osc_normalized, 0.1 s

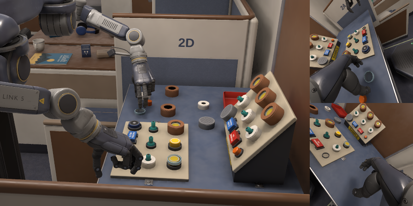R 341 -250 132, 0 0 -100, 94 34 0, 68, tips 15 5 124, 24 88 126, 6 88 126, -10 40 66, -22 39 59. L 340 288 57, 0 1 -100, -34 94 0, 73, tips 14 -3 124, 24 -91 125, 6 -90 125, -10 -40 66, -21 -39 59. Base. Camera 489 -989 699, -6 89 -46, 100 7 0

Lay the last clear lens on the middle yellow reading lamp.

[0.000, 0.000, 0.000, 0.000, 0.000, 0.000, -0.42, 0.000, 0.000, 0.000, 0.000, 0.000, 0.000, 0.000, 0.000, 0.000, 0.000, 0.000, 0.000, 0.000, 0.000, 0.000, -0.001, -0.002, -0.063, 0.000, 0.000, 0.000, -0.07, 0.000, -0.019, 0.000, 0.000, 0.025, 0.000, 0.000, 0.025, 0.000, 0.000, 0.000, 0.000, 0.000, 0.000, 0.000, 0.000, 0.000, 0.000]
